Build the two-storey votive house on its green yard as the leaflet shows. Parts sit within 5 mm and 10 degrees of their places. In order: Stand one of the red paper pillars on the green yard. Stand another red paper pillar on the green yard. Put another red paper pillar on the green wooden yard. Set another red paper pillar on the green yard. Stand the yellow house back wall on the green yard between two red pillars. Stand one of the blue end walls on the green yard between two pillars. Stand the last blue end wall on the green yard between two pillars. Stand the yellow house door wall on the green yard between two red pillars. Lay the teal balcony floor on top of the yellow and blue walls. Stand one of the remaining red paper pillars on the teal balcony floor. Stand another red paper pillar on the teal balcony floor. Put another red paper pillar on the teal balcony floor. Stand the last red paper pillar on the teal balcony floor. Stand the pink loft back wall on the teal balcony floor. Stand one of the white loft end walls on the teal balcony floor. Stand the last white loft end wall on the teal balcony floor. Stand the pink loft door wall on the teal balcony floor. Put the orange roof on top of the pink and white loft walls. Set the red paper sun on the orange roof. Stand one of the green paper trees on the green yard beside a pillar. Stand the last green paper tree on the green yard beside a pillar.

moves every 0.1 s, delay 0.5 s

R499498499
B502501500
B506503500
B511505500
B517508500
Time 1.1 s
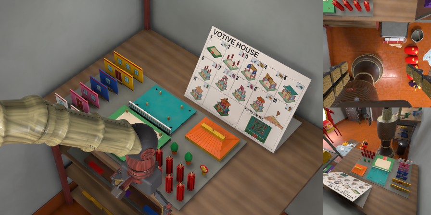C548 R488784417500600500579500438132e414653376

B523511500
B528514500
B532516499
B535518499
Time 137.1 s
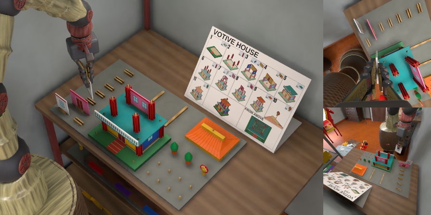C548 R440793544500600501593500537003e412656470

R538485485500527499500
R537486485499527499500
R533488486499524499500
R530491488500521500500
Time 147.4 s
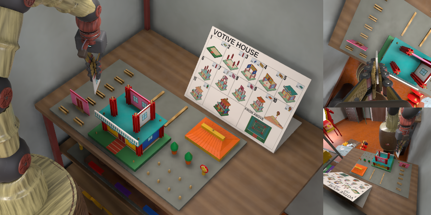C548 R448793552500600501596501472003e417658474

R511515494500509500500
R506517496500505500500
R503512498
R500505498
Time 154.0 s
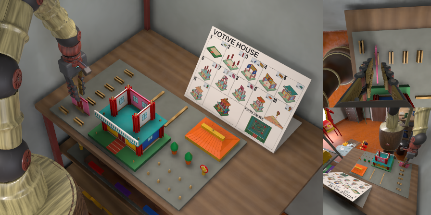C548 R422836568500600500567500574020e412682507

hold
hold
R500498498
hold
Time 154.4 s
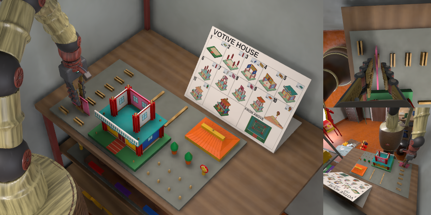C548 R422840568501600501567499574020e412684508

hold
hold
R500492499
R500483499
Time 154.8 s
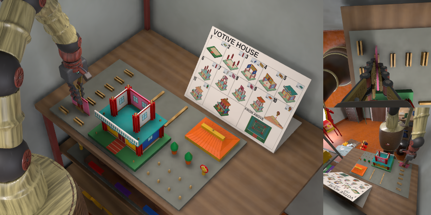C548 R422840568500600500567499574003e412685508

R500468499
R500456498
R500445499
R502439497
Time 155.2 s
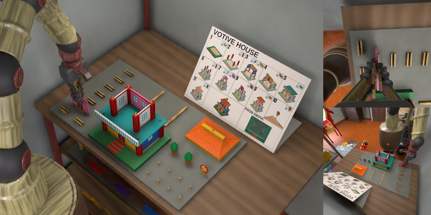C548 R422840568500600500567499574003e412685508

R508439493
R516443487
R526452478
R535461471
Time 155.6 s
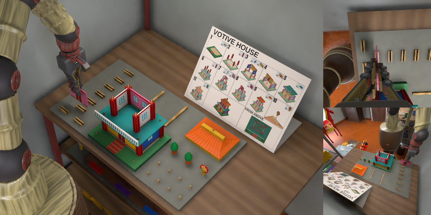C548 R422825567501600501567499574003e411677502

R542470465
R545474462
R546477461
R544479463
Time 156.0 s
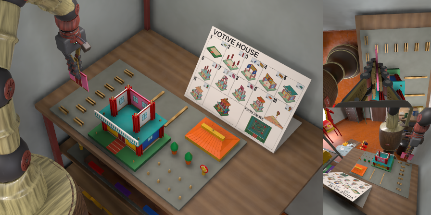C548 R427801564500600502567499574003e410664487

R540482467
R535486471
R531496474
R528507476
